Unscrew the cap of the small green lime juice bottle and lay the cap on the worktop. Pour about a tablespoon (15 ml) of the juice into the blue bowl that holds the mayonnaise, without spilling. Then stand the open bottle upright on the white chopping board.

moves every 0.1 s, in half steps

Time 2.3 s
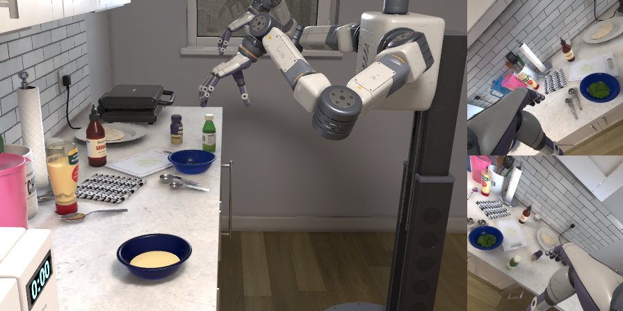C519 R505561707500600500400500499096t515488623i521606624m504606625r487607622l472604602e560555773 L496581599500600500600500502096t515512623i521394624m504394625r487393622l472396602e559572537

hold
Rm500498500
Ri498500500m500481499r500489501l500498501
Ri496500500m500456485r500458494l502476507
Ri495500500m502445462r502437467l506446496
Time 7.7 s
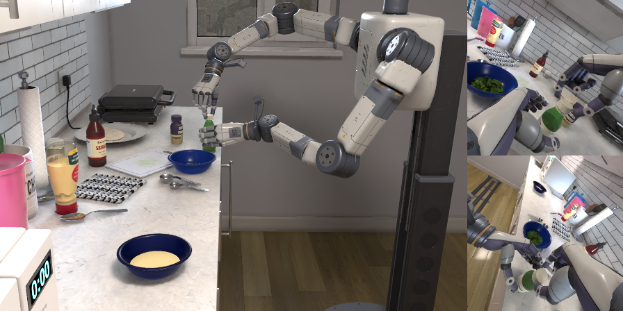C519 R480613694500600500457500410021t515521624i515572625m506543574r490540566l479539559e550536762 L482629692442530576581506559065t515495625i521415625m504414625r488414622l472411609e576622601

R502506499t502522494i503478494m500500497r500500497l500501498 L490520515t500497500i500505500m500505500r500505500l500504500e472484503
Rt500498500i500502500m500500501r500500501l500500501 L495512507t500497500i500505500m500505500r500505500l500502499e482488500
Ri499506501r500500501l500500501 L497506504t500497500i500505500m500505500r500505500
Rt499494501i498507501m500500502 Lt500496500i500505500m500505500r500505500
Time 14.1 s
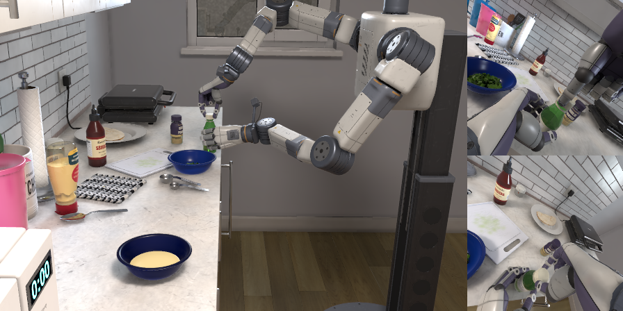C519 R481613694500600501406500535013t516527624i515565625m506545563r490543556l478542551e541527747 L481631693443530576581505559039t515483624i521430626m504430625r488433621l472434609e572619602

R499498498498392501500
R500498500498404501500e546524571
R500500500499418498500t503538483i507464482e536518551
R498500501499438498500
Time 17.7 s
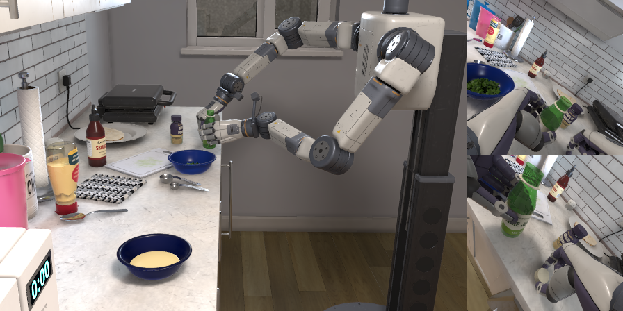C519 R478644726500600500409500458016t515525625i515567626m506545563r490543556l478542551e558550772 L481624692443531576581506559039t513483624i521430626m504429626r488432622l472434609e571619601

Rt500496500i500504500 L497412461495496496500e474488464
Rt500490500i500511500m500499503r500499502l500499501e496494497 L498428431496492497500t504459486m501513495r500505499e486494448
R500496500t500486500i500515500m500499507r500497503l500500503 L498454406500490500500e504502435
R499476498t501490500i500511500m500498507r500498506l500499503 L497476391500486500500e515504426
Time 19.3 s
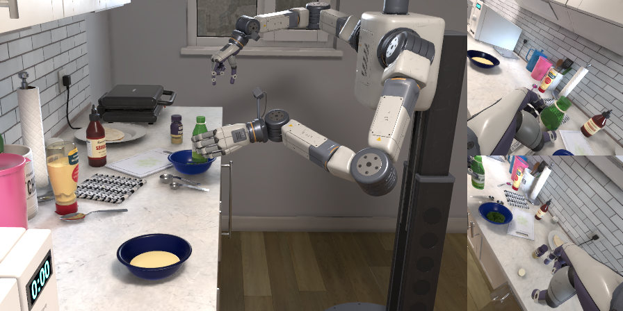C519 R492589733500600500409500458037t515511625i515583626m506543574r490540566l478539559e583534786 L479610605419533548552505585039t514483624i521430626m505429626r487432622l472434609e587611548

R516450509 L496500389500484500500e533472446
R509472504 L496500389498484501500e532468449
L496500389498484501500t505459486m500513495e531468452
L496500389500484500500e530466455
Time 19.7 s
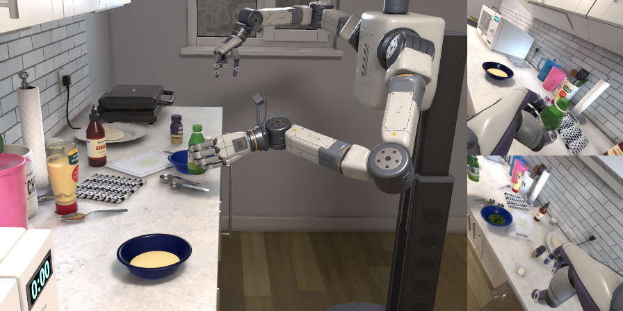C519 R494584734500600500409500458037t515511625i515583626m506543574r490540566l478539559e586534787 L478610581414533538543506590039t515483624i521430626m504429625r487433622l472434609e594605537

L497500386499484498500
L497498388495486498500
L497500388489488497500e522460461
L497502391483488493500e515452460
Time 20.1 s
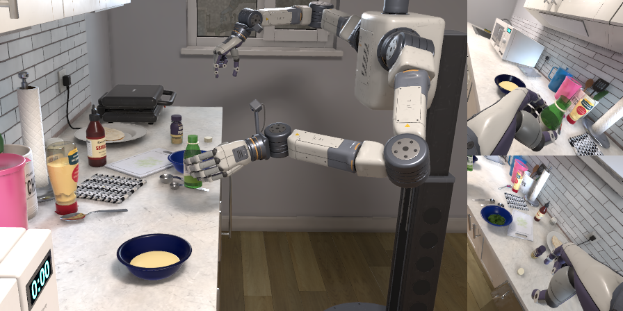C519 R494584734500600500409500458037t515511625i515583626m506543574r490540566l478539559e586534787 L477610557411537528534510594039t515483624i521430626m504430625r488433622l472434609e600597528

L497502391475490491500e512450462
L496502398468494487500e507452467
L495502405465494485500e504456473
L495502410463496486500
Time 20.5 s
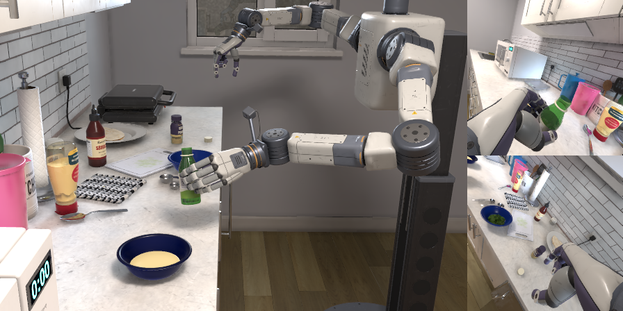C519 R494584734500600500409500458037t515511625i515583626m506543574r490540566l478539559e586534787 L477611536414550514531528591039t515483625i521430626m504430625r488433622l472434609e601587521

R501500502 L497502409463496486500
L497506409465496485500
L495504410465496485500
L495504410463496486500e494476489
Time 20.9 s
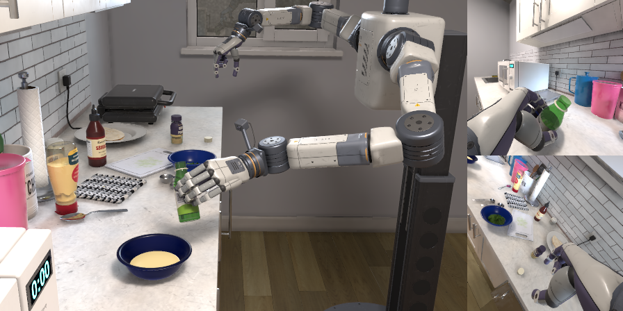C519 R494584734500600500409500458037t515511625i515583626m506543574r490540566l478539559e586534787 L476613516420560498533547582039t516483625i521430626m504430625r488433622l472434609e602581519

L495504410463496486500t502459486
R500500500 L495504410463496486500
L496506412462496484500
L496508416462496484500
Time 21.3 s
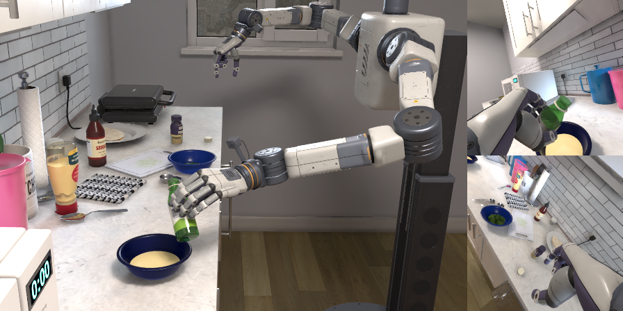C519 R494584734500600500409500458037t515511625i515583626m506543574r490540566l478539559e586534787 L475614496428566479538563567039t515483625i521430626m504430625r488433622l472434609e600579518

L496512420465496485500
L496516428465496485500
L496520437465498485500e478508509
L496524450466498486500
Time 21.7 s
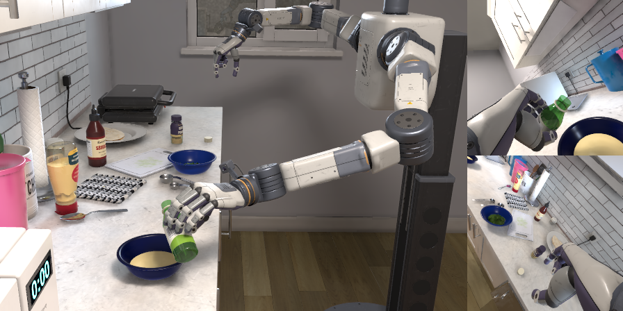C519 R494584734500600500409500458037t515511625i515583626m506543574r490540566l478539559e586534787 L475618481436566461545574551039t515483625i521430626m504430625r488433622l472434609e596580519

L497524461470500486500
L498524471476500488500
L499516478482500491500
L501510488489500497500t504456484i499526492m500515496r500505498l500503500
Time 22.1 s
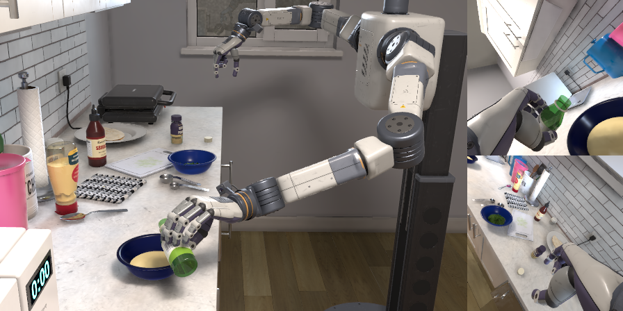C519 R494584734500600500409500458037t515511625i515583626m506543574r490540566l478539559e586534787 L475622475441563450550577538039t515483625i521430626m504430625r488433622l472434609e593583522

hold
hold
Lt503455484i500527492m501516495l500502500
hold
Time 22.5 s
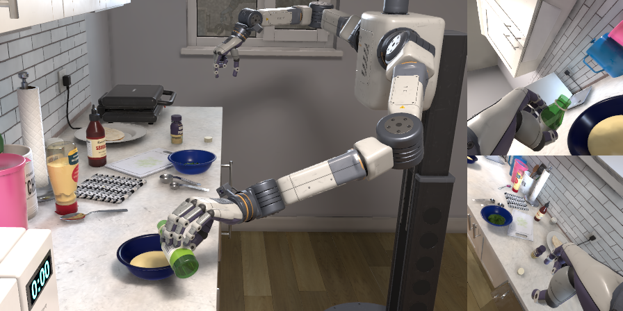C519 R494584734500600500409500458037t515511625i515583626m506543574r490540566l478539559e586534787 L475622475440563450550578538038t517484625i520430626m504431626r487434621l472438609e592584522

hold
Lt503454483i500528490m501516494l500501500
hold
hold
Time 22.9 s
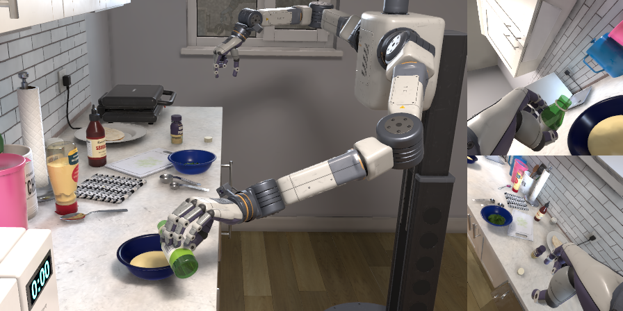C519 R494584734500600500409500458037t515511625i515583626m506543574r490540566l478539559e586534787 L475622475440563450550578538038t517484625i521430626m504431626r487435621l472439609e592584522

hold
hold
hold
hold
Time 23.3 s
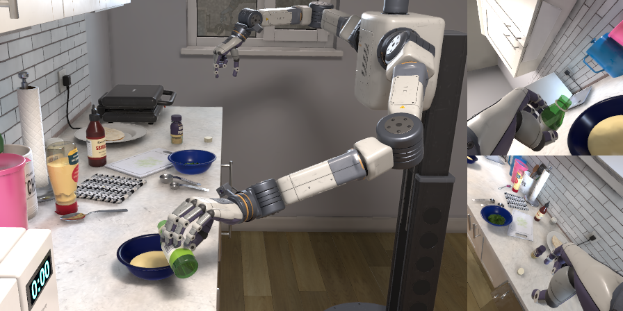C519 R494584734500600500409500458037t515511625i515583626m506543574r490540566l478539559e586534787 L475622475440563450550578538038t517484625i521430626m504431626r487435621l472439609e592584522

hold
hold
hold
hold
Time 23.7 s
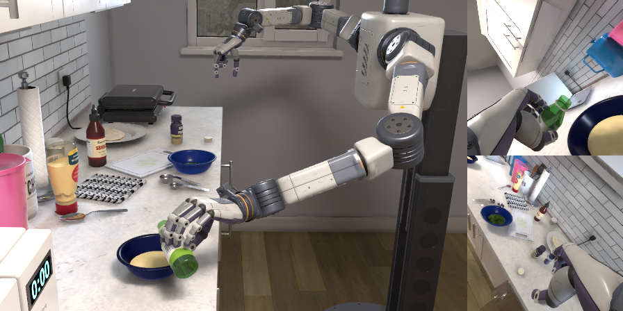C519 R494584734500600500409500458037t515511625i515583626m506543574r490540566l478539559e586534787 L475622475440563450550578538038t517484625i521430626m504431626r487435621l472439609e592584522

hold
hold
hold
hold
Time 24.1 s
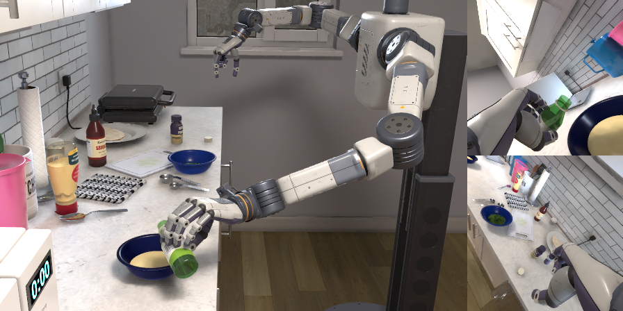C519 R494584734500600500409500458037t515511625i515583626m506543574r490540566l478539559e586534787 L475622475440563450550578538038t517484625i521430626m504431626r487435621l472439609e592584522

hold
hold
hold
hold
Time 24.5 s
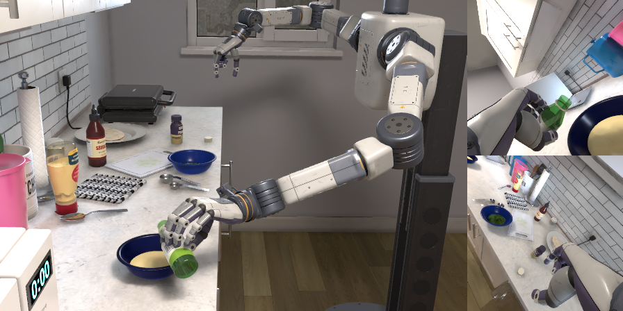C519 R494584734500600500409500458037t515511625i515583626m506543574r490540566l478539559e586534787 L475622475440563450550578538038t517484625i521430626m504431626r487435621l472439609e592584522

hold
hold
hold
hold
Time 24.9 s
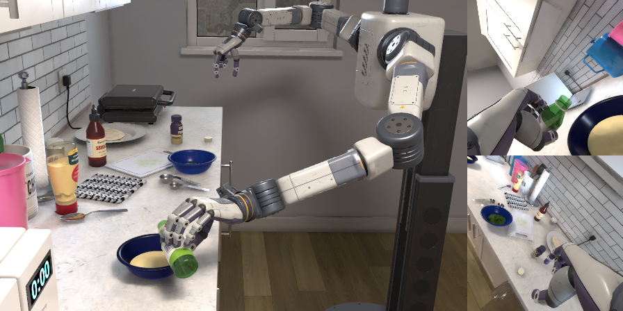C519 R494584734500600500409500458037t515511625i515583626m506543574r490540566l478539559e586534787 L475622475440563450550578538038t517484625i521430626m504431626r487435621l472439609e592584522

hold
hold
hold
hold
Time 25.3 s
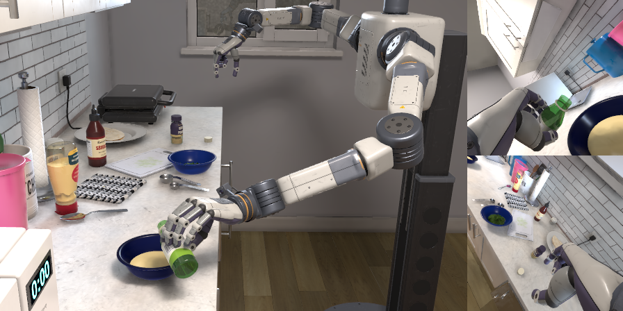C519 R494584734500600500409500458037t515511625i515583626m506543574r490540566l478539559e586534787 L475622475440563450550578538038t517484625i521430626m504431626r487435621l472439609e592584522

hold
hold
hold
hold
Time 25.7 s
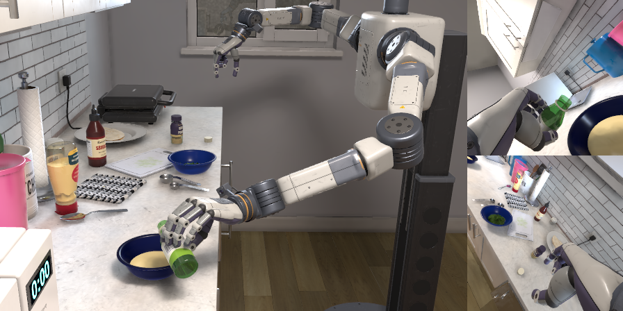C519 R494584734500600500409500458037t515511625i515583626m506543574r490540566l478539559e586534787 L475622475440563450550578538038t517484625i521430626m504431626r487435621l472439609e592584522

hold
hold
hold
hold
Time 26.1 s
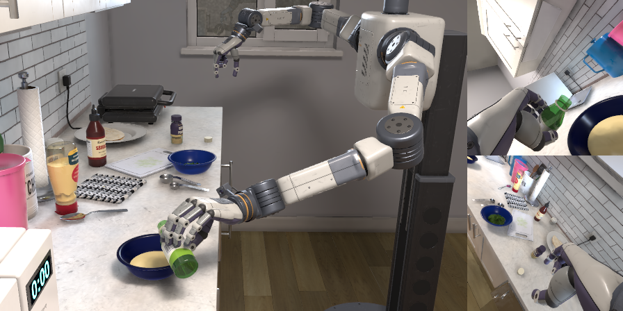C519 R494584734500600500409500458037t515511625i515583626m506543574r490540566l478539559e586534787 L475622475440563450550578538038t517484625i521430626m504431626r487435621l472439609e592584522

hold
hold
hold
hold
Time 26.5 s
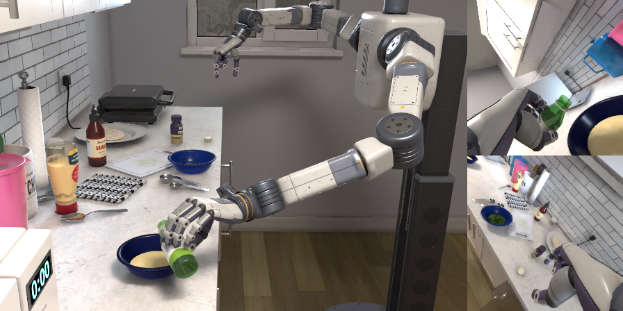C519 R494584734500600500409500458037t515511625i515583626m506543574r490540566l478539559e586534787 L475622475440563450550578538038t517484625i521430626m504431626r487435621l472439609e592584522

hold
hold
hold
hold
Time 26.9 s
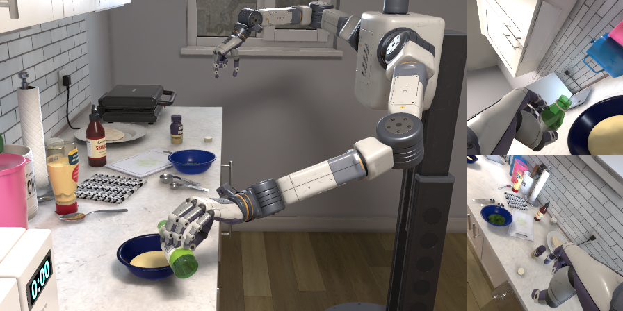C519 R494584734500600500409500458037t515511625i515583626m506543574r490540566l478539559e586534787 L475622475440563450550578538038t517484625i521430626m504431626r487435621l472439609e592584522

hold
hold
hold
hold
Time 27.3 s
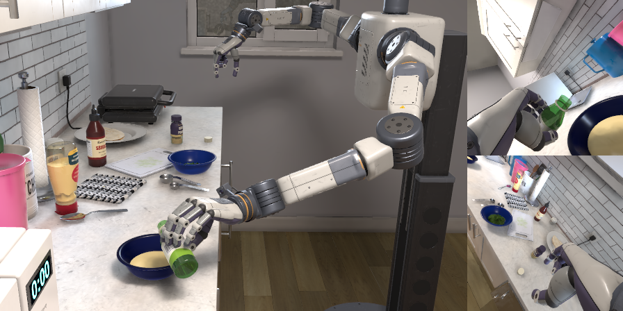C519 R494584734500600500409500458037t515511625i515583626m506543574r490540566l478539559e586534787 L475622475440563450550578538038t517484625i521430626m504431626r487435621l472439609e592584522

hold
hold
hold
hold
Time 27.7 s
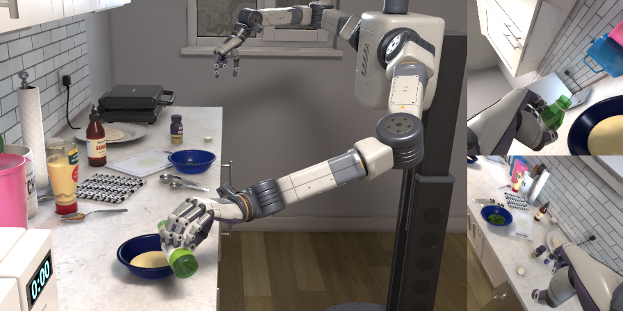C519 R494584734500600500409500458037t515511625i515583626m506543574r490540566l478539559e586534787 L475622475440563450550578538038t517484625i521430626m504431626r487435621l472439609e592584522

hold
hold
hold
hold
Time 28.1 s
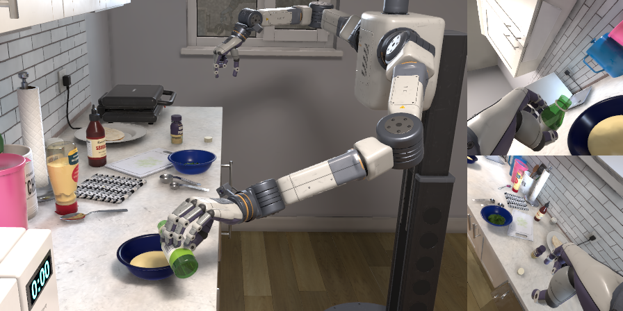C519 R494584734500600500409500458037t515511625i515583626m506543574r490540566l478539559e586534787 L475622475440563450550578538038t517484625i521430626m504431626r487435621l472439609e592584522

hold
hold
hold
hold
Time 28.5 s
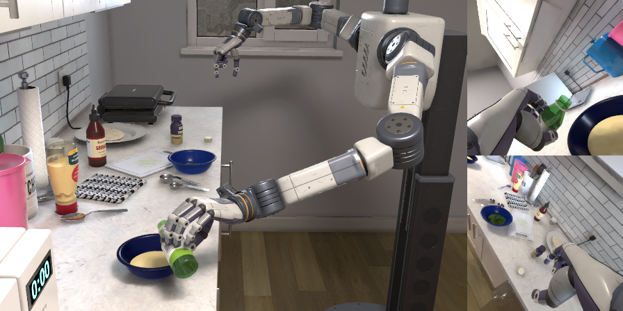C519 R494584734500600500409500458037t515511625i515583626m506543574r490540566l478539559e586534787 L475622475440563450550578538038t517484625i521430626m504431626r487435621l472439609e592584522

hold
L495504498497500499500
L491508496496500497500
L488510495495502496500
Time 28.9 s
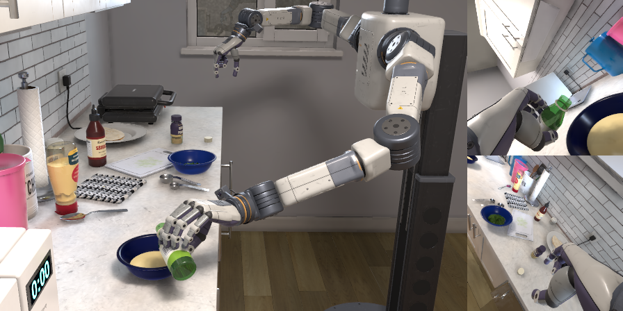C519 R494584734500600500409500458037t515511625i515583626m506543574r490540566l478539559e586534787 L474624474441563449551578536038t517484625i521430626m504431626r487435621l472439609e591584523

L489506497495502498500
L493504499
hold
hold
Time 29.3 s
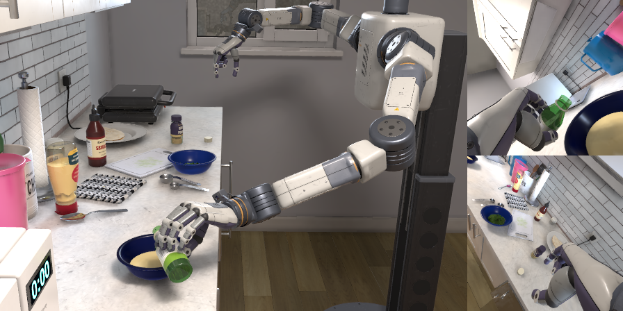C519 R494584734500600500409500458037t515511625i515583626m506543574r490540566l478539559e586534787 L472624474441562448552578534038t517484625i521430626m504431626r487435621l472439609e589586524

hold
L500500500
hold
hold
